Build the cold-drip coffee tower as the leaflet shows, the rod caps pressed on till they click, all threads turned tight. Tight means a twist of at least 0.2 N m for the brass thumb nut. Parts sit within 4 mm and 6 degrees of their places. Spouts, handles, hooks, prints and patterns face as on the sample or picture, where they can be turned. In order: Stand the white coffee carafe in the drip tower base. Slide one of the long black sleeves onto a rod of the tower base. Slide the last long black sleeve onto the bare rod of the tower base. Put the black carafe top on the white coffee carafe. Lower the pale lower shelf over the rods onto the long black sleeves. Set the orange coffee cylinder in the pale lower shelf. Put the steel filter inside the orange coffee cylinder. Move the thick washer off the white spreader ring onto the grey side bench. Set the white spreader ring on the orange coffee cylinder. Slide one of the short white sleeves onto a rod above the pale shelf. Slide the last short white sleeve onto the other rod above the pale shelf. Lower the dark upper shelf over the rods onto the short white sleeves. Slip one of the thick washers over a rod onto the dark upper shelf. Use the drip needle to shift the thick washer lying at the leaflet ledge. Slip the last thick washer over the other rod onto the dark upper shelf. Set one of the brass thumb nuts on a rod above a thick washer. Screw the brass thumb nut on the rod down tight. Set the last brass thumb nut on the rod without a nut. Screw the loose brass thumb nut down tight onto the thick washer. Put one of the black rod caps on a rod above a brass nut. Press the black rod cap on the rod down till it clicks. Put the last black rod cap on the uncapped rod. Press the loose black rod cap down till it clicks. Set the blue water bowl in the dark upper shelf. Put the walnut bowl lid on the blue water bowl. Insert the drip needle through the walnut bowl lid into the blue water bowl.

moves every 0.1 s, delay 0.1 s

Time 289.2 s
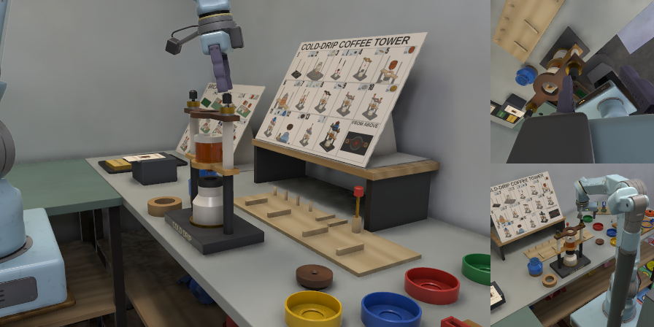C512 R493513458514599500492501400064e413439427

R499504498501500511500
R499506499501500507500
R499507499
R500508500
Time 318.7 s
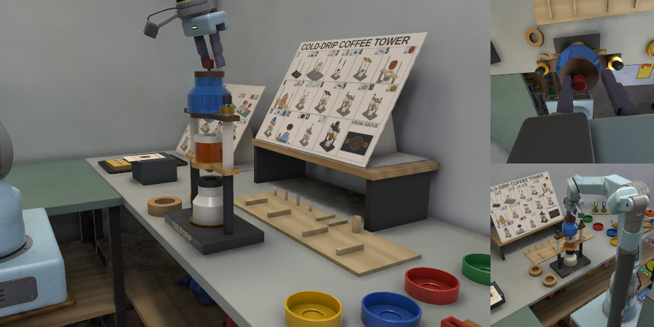C512 R482503478523596516559499419040e403436428

hold
hold
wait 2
R499500501
R499497501
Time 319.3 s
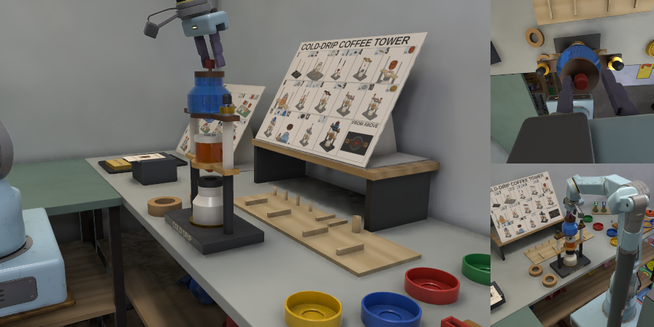C512 R482503478523596516559499419040e403436428

R499490501
R497479499
R493466497
R485462492
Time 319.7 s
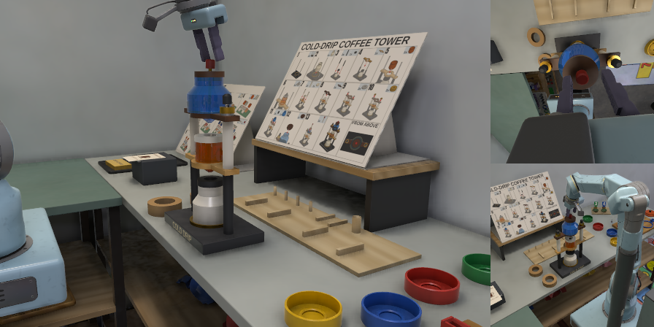C512 R482498478523596516559499419040e400436430

R475466486
R474474485
R480483489
R490492493
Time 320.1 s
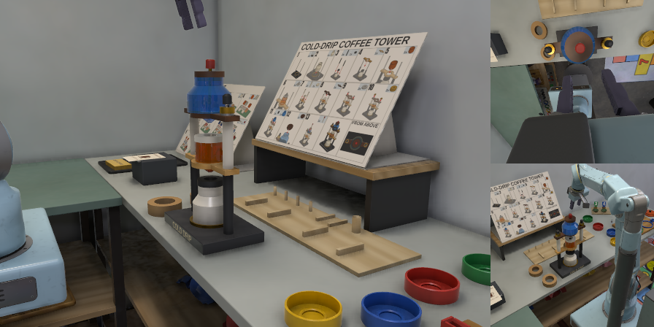C512 R472483473524596516559499419040e382436439

hold
hold
hold
hold
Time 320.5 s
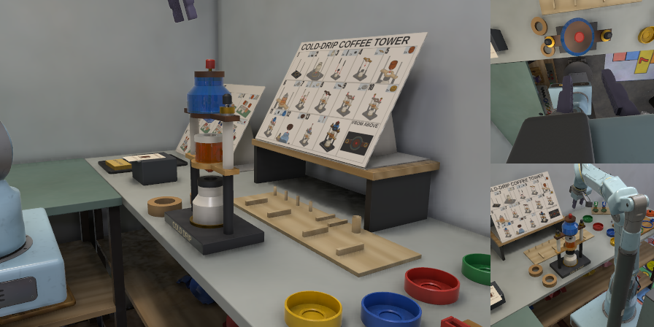C512 R470482472523596516559499419040e380436440

R502503502499499500531
R504506504499497501500
R505510506499494502500
R505513506499490502500
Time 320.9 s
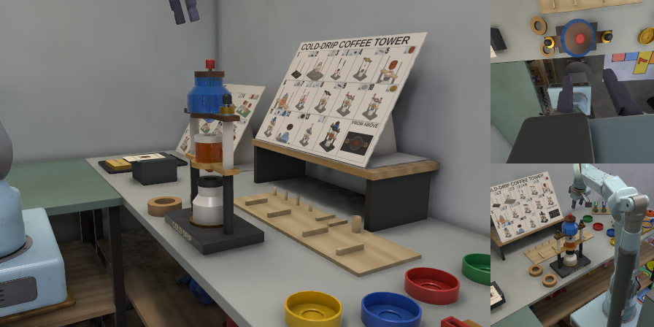C512 R471483473522596516561499420047e382436439

R506516508498487503500
R507518509497485503500
R507520509497484503500
R506520508497484503500
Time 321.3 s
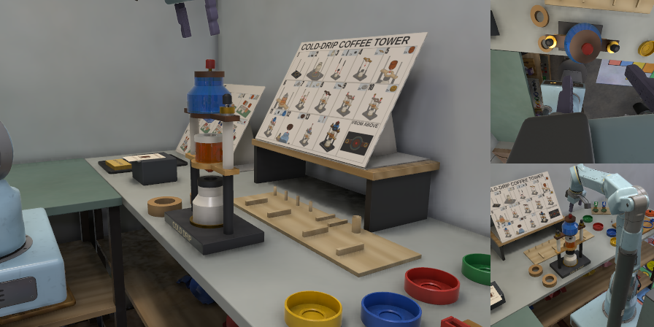C512 R473490476515598516574499433071e392435434

R504518507497486502500
R503515505498488502500
R501510504498491501500
R502507503499495501500
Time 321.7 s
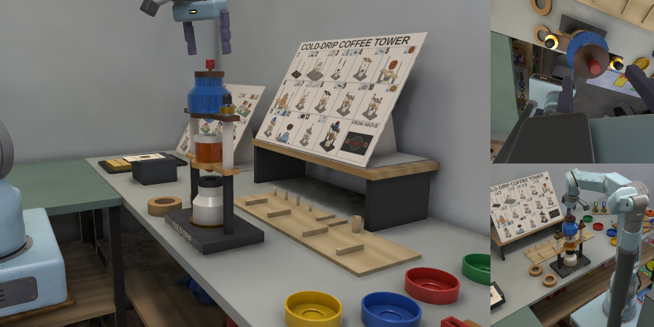C512 R475498479507599514588500452071e404437429

hold
R500500500500499500500
hold
R500500500
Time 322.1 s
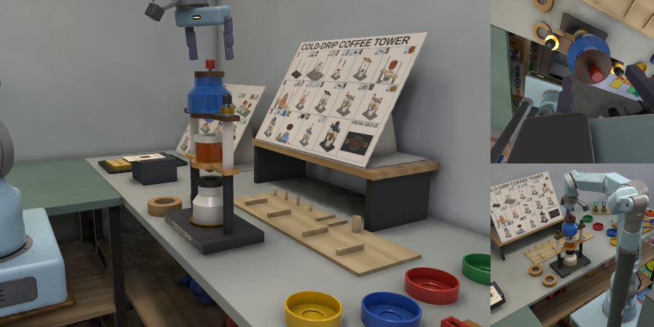C512 R476499479507599514589500455071e405437428

R501501500
R500504500
R500509500
R500514500
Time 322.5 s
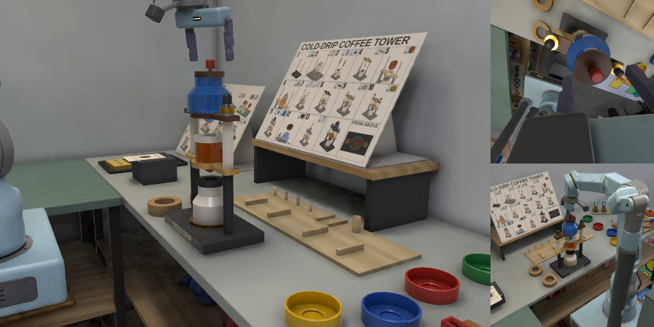C512 R476501480507599514589500455071e406437428

R500517500e507502495
R500514500
R500509499
R500504500
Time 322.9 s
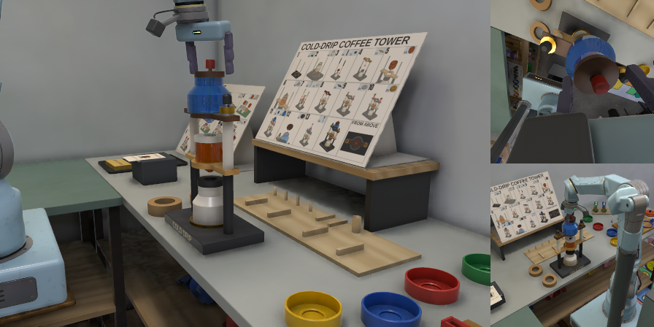C512 R476507479507599514589500455071e408437427

hold
hold
R500500500500501500486
hold
R500500500500500500500
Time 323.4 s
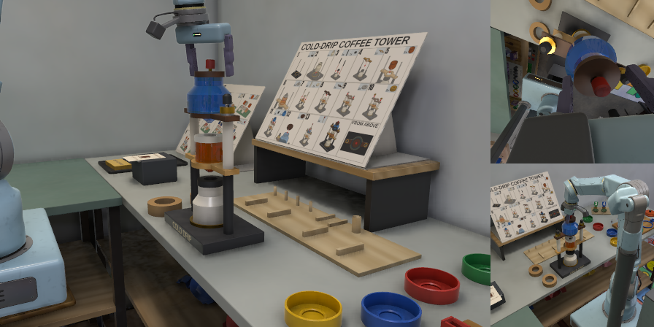C512 R476507479507599514589500454069e408437427

hold
hold
hold
R500500500500500500507
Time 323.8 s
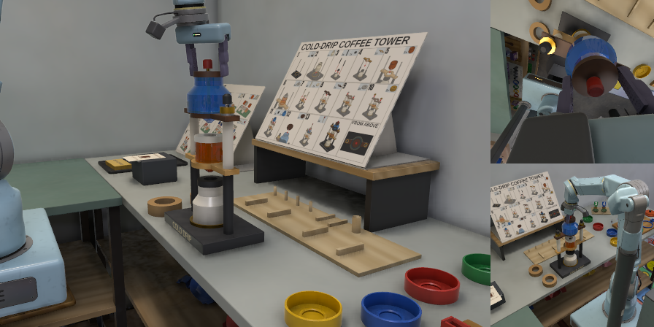C512 R476507479507599514589500455060e408437427

hold
hold
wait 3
R499500500
R499500501
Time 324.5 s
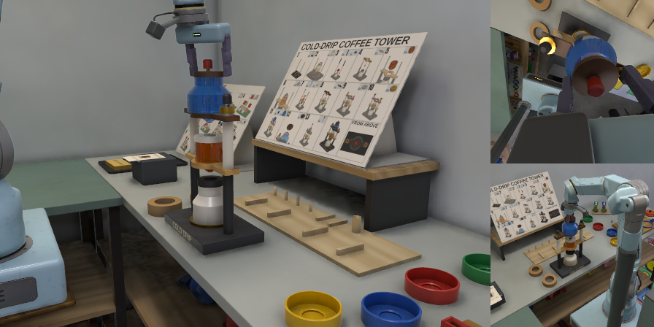C512 R476507479507599514589500455067e408437427

R499497501
R500492500
R499483500
R499473500
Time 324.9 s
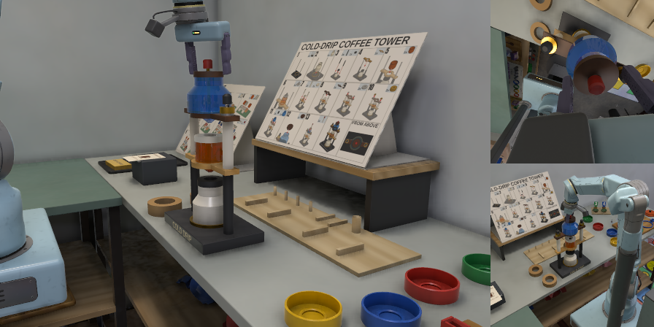C512 R475505480507599514589500455067e406437427

R495466498
R489461494
R481464490
R476472487
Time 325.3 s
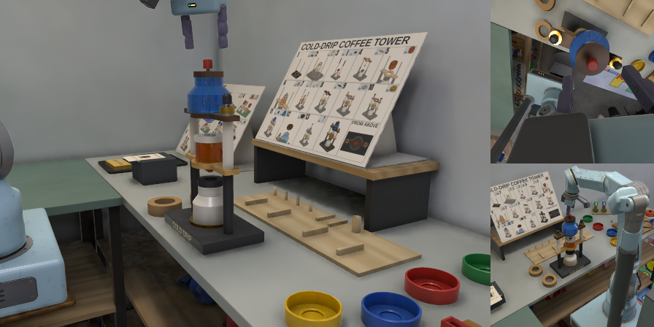C512 R473492479507599514589500455067e400436430

R478481489
R485489492
R492495495
hold
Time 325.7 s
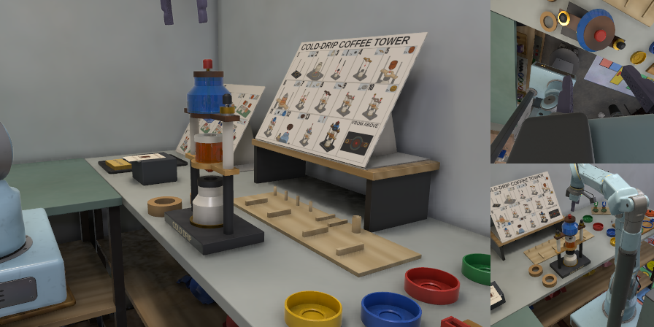C512 R464482474507599514589500455067e385436438

hold
hold
hold
hold
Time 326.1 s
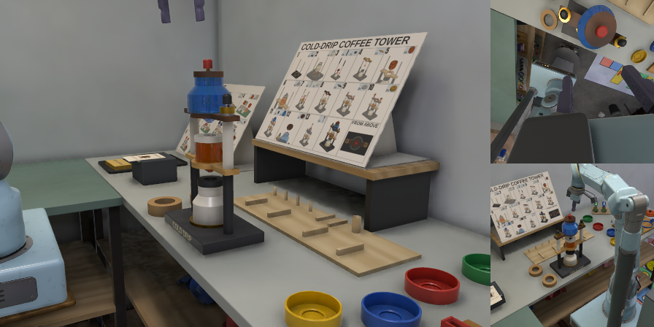C512 R464482473507599514589500455067e384436438

hold
hold
hold
hold
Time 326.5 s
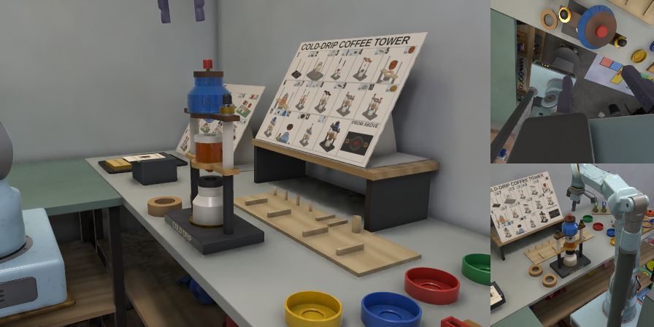C512 R464482474507599514589500455067e384436438

hold
hold
hold
hold
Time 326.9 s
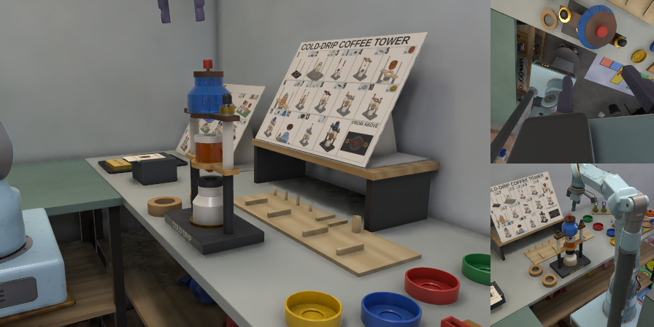C512 R464482474507599514589500455067e384436438

done
